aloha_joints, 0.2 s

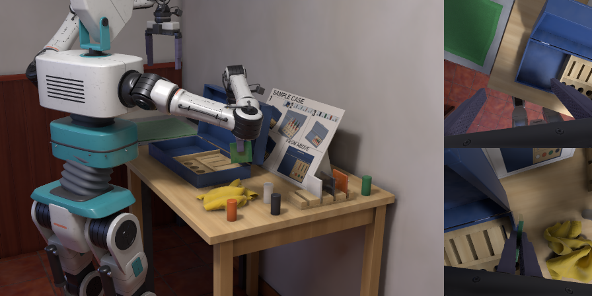R joints 43 70 -33 122 -101 107 -88, 379 -359 126, 6 -5 -100, -77 -64 -2, 7. L joints 131 11 -113 63 -49 97 -133, 503 75 357, 0 0 -100, 0 -100 0, 128. Torso joints 395. Base. Camera -1256 -1378 744, 79 53 -31, 56 -83 0
[2.280, 0.184, -1.968, 1.094, -0.852, 1.701, -2.326, 1.00, 0.756, 1.225, -0.581, 2.130, -1.762, 1.861, -1.530, 0.06, 0.395, 0.000, 0.000, 0.000]

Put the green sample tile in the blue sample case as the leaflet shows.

[2.280, 0.184, -1.968, 1.092, -0.851, 1.703, -2.327, 1.00, 0.910, 1.145, -0.742, 2.141, -1.760, 1.868, -1.585, 0.00, 0.394, 0.000, 0.000, 0.000]
